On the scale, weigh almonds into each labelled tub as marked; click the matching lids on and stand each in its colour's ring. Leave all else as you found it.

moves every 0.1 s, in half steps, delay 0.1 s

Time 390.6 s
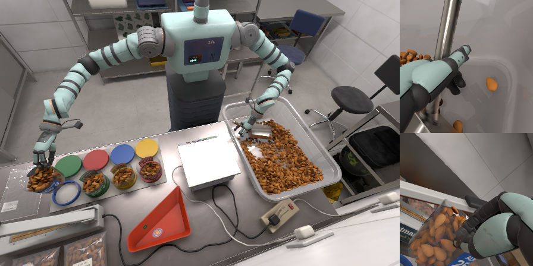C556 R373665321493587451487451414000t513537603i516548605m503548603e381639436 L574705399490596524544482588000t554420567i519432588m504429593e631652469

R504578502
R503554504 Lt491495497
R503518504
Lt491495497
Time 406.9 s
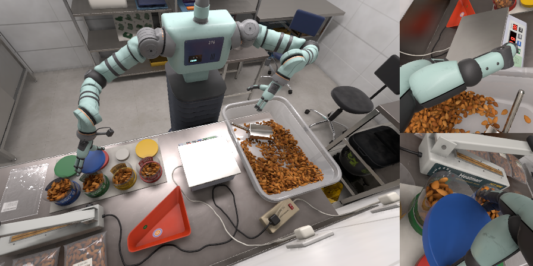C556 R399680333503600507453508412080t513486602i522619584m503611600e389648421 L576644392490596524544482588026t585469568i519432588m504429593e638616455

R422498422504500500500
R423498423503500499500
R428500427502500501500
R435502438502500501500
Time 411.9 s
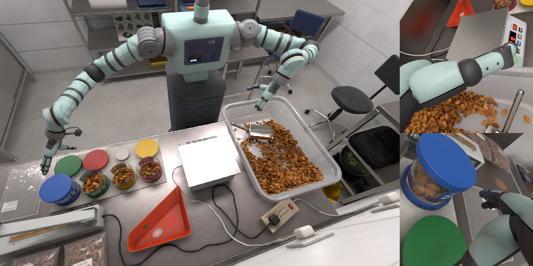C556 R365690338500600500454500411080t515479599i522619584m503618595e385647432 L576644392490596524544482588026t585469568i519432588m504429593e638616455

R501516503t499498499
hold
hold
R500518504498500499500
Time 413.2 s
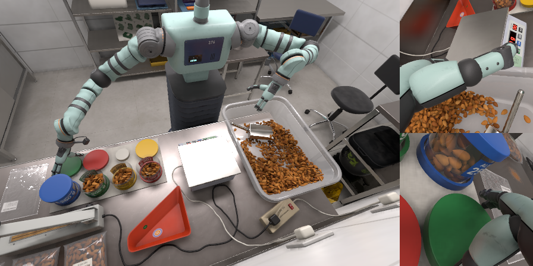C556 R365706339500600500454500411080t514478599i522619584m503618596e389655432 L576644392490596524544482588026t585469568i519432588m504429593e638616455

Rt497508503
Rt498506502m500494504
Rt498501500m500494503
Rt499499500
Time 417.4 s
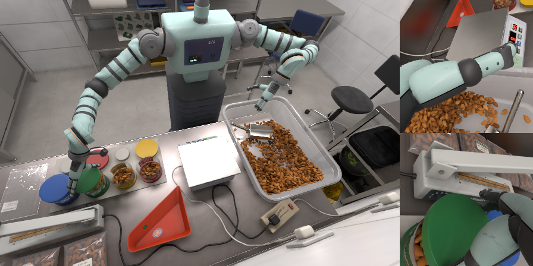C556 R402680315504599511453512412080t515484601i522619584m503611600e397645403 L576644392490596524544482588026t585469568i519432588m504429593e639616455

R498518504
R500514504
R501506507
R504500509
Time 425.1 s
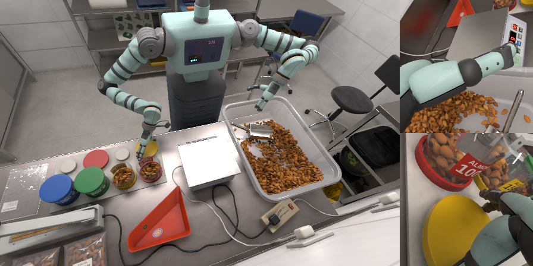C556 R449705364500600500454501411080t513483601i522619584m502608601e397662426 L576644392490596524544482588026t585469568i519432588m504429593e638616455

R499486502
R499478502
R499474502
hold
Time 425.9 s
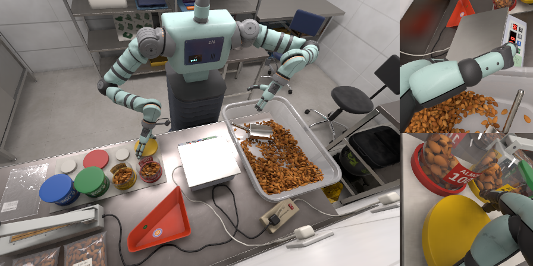C556 R449701364501600500454501411080t513483601i522619584m502608601e397662425 L576644392490596524544482588026t585469568i519432588m504429593e638616455

R499460502e498492487
R500426500e500490479
R500412500e505490473
R496416495
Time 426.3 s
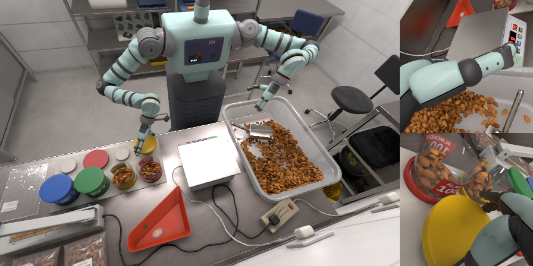C556 R449690364501600500454501411080t513483601i522619584m502608601e396661423 L576644392490596524544482588026t585469568i519432588m504429593e638616455

R484440466503500499500
R469466436505502498500
R458486414508502498500
R453494402508500498500
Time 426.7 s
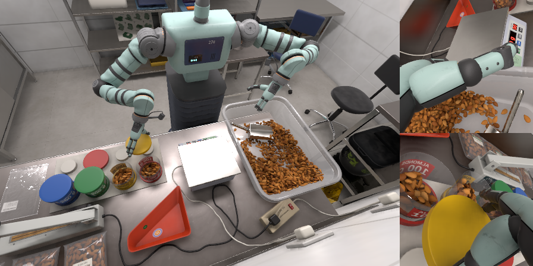C556 R445680354502600503453504412080t513483601i522619584m502608601e396657416 L576644392490596524544482588026t585469568i519432588m504429593e638616455

R453496398506500497500
R452498399505500498500
R454502407505500498500
R459504419504500497500
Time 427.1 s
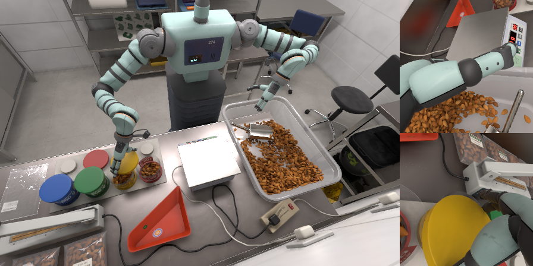C556 R434680332504599510453511412080t513483601i522619584m502608601e399653407 L576644392490596524544482588026t585469568i519432588m504429593e638616455

R475502453
hold
R499498502
hold
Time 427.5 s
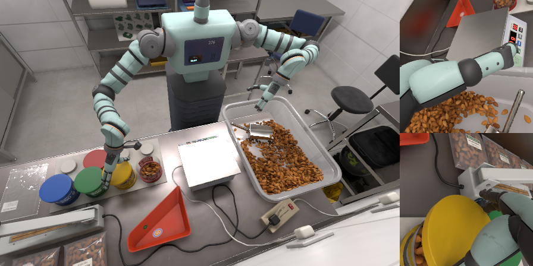C556 R430680323505599512453513412080t513483601i522619584m502608601e402652402 L576644392490596525544482588026t585469568i519432588m504429593e639616455

R501500503
R498508504
R497516505e504516509
R499518506498500499500
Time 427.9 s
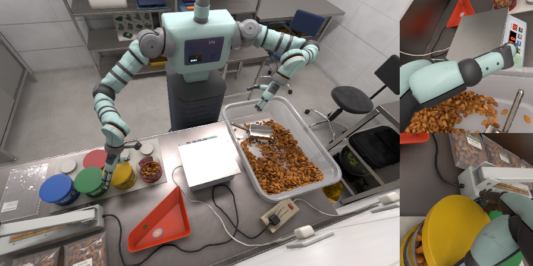C556 R430682323505599511453512412080t513483601i522619584m502608601e402652402 L576644392490596524544482588026t585469568i519432588m504429593e639616455

R500514504
R502508505
R503502506
R504498509499500502500
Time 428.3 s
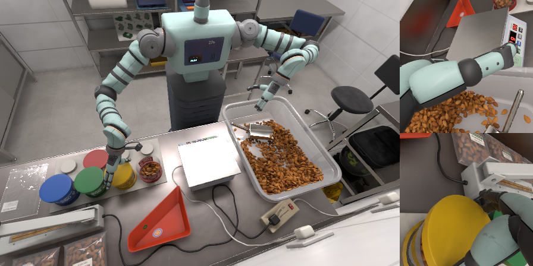C556 R430685324506599511453512412080t513483601i522619584m502608601e403655404 L576644392490596524544482588026t585469568i519432588m504429593e639616455

R504498509496500503500
R502502508494500503500
R502506505490500506500
R502508505487500507500
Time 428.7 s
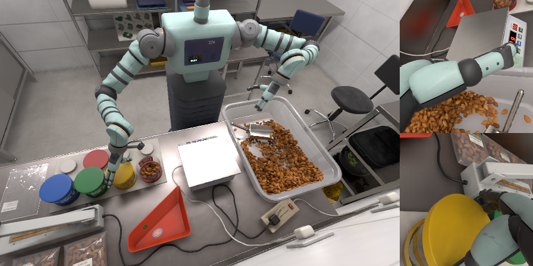C556 R431686325504600508453509412080t513484601i522619584m502608601e402656406 L576644392490596525544482588026t585469568i519432588m504429593e639616455

R503506504488500505500
R501502503492500502500
hold
Rt501502501
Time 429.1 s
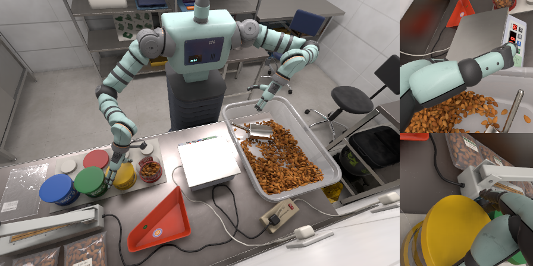C556 R431688325500600500453500412080t513484601i522619584m502608601e402657408 L576644392490596524544482588026t585469568i519432588m504429593e639616455

Rt502502501
Rt505495498m500506497
Rt507492496
Rt509492496m500506497
Rt501495497m501506496
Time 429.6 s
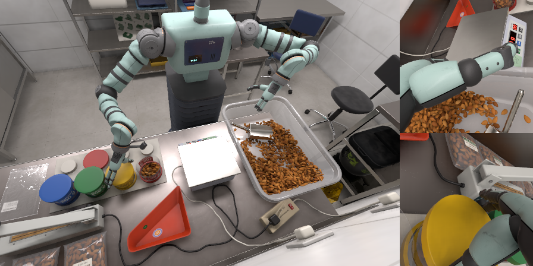C556 R431688325500600500453500412080t517481600i522619584m502612599e402657408 L576644392490596524544482588026t585469568i519432588m504429593e639616455

Rt496498499
Rt493499499m501503498
Rt495500500
Rt497499500m501500500
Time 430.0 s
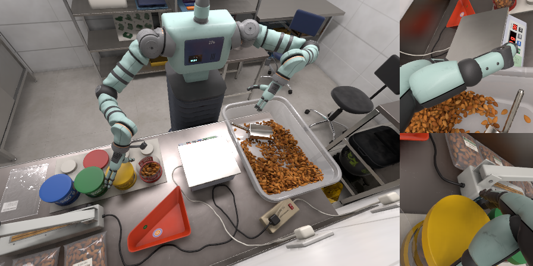C556 R431688325500600500453500412080t517477598i522619584m503617595e402657408 L576644392490596524544482588026t585469568i519432588m504429593e638616455

Rt498500500
hold
hold
R498464504
R491438509
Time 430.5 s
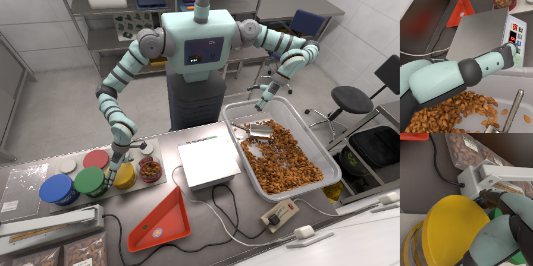C556 R431687325500600500453500412080t514477598i522619584m504617596e402657408 L576644392490596524544482588026t585469568i519432588m504429593e638616455

R459450526
R426478545
R408492553
R402496556
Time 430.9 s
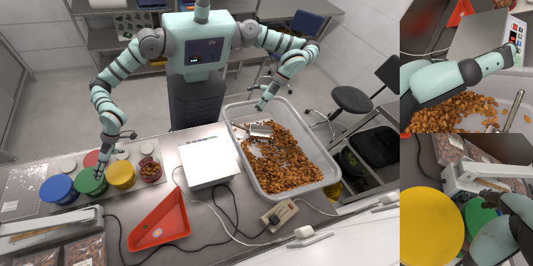C556 R422679330500600500453500412080t514477598i522619584m504617595e395653414 L576644392490596525544482588026t585469568i519432588m504429593e639616455

R404496557
R407500555
R424518545
R445540534
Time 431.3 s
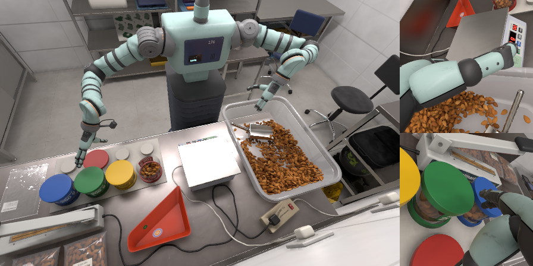C556 R399679343500600500453500412080t514477598i522619584m504617595e385648432 L576644392490596524544482588026t585469568i519432588m504429593e638616455

R472566519
R492580507499500502500
R501554503
R502516501
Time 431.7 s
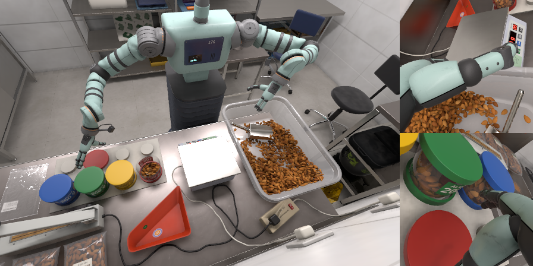C556 R393694347500600500453500412080t514477598i522619584m504617595e387653440 L576644392490596524544482588026t585469568i519432588m504429593e638616455

hold
hold
hold
hold
R501520503
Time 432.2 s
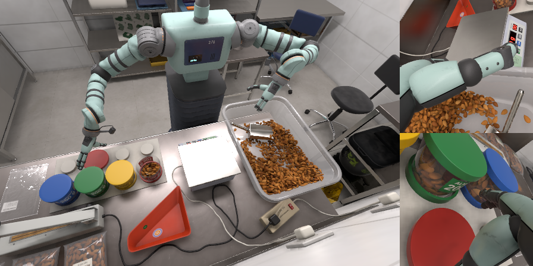C556 R393695347500600500453500412080t514477598i522619584m504617595e387655440 L576644392490596524544482588026t585469568i519432588m504429593e638616455

R499542502
R499546502
R501540503
R501522503
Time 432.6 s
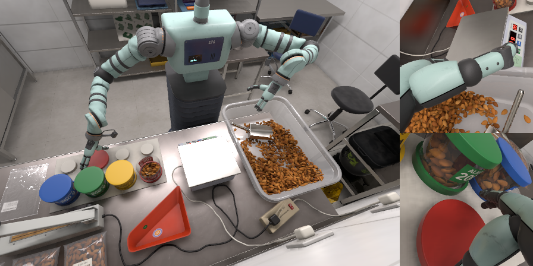C556 R393704347500600500453500412080t514477598i522619584m504617595e389658441 L576644392490596524544482588026t585469568i519432588m504429593e638616455

R501504503500500500500
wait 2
Rt500504502m500494504
Rt499511505
Rt497508504m500494504
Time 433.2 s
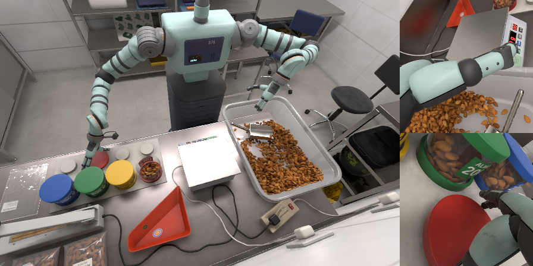C556 R393706347500600500453500412080t514477598i522619584m504617596e390659441 L576644392490596524544482588026t585469568i519432588m504429593e638616455

Rt497506503m500494504
Rt498504501m500494503
Rt497503501
Rt497504501
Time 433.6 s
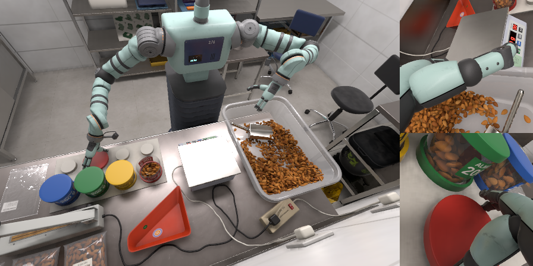C556 R393706347500600500453500412080t511485601i522619584m504610600e390659441 L576644392490596524544482588026t585469568i519432588m504429593e638616455

Rt499503501
Rt503503501
Rt502503501m499496502
hold
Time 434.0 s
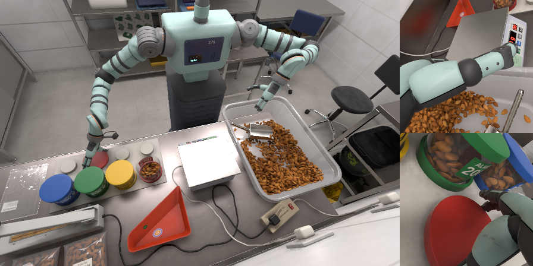C556 R393706347500600500453500412080t510484601i522619584m504609600e390659441 L576644392490596524544482588026t585469568i519432588m504429593e638616455

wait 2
R499496502
hold
R501494503
hold
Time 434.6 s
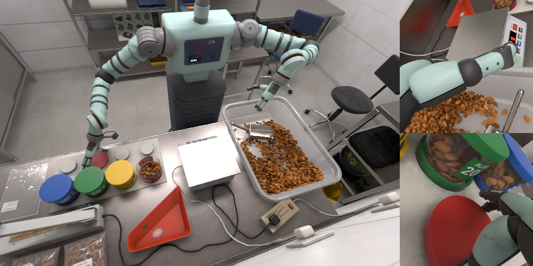C556 R393706347500600500453500412080t512484600i522619584m503609600e390659441 L576644392490596524544482588026t585469568i519432588m504429593e638616455

R499494502
R499490502
R501486503
R502478501
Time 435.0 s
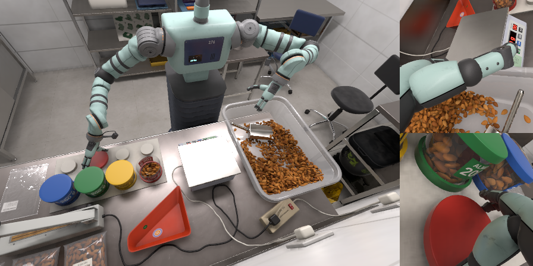C556 R393705347500600500453500412080t512484600i522619584m503609600e390659441 L576644392490596524544482588026t585469568i519432588m504429593e638616455

R502474501
R501482503
hold
hold
